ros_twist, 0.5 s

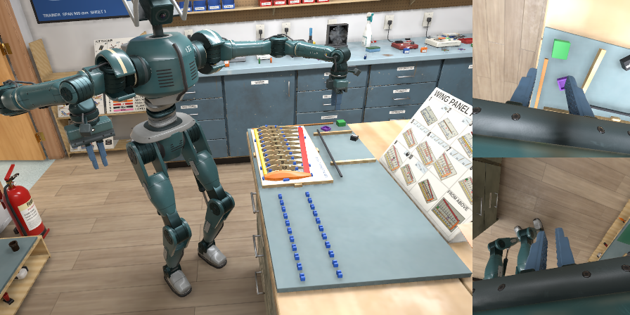R 340 -442 195, 1 0 -100, -16 -99 0, 14. L 503 519 107, -1 -1 -100, 75 -66 0, 43. Base. Camera 1190 -706 637, -64 59 -49, 70 71 -6

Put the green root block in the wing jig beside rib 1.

right_twist: {linear: {x: 0.000, y: 0.000, z: 0.000}, angular: {x: 0.00, y: 0.00, z: 0.00}}
right_gripper: {position: 0.014}
left_twist: {linear: {x: 0.045, y: 0.019, z: -0.081}, angular: {x: -0.01, y: 0.00, z: 0.11}}
left_gripper: {position: 0.043}
cmd_vel: {linear: {x: 0.000, y: 0.000}, angular: {z: 0.000}}
